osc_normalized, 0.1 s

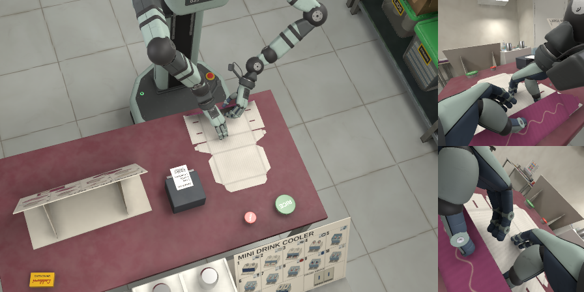R 473 -36 12, 1 12 -99, 97 26 4, 81, tips 13 -10 103, 18 89 104, 4 90 105, -11 90 102. L 433 8 45, 0 -68 -74, -99 12 -12, 30, tips 13 -18 105, 18 -60 106, 4 -61 105, -10 -62 102. Base. Camera 1336 -567 1876, -37 24 -90, 35 93 11

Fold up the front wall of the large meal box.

[0.000, 0.000, 0.000, 0.000, 0.000, 0.000, -1.00, 0.000, 0.000, 0.000, 0.000, 0.000, 0.000, 0.000, 0.000, 0.000, 0.000, 0.000, 0.000, -0.038, 0.004, 0.003, 0.004, -0.007, -0.014, 0.31, 0.001, -0.008, 0.000, -0.001, 0.014, -0.002, 0.000, 0.008, 0.000, 0.000, 0.010, 0.000, 0.000, 0.000, 0.000]
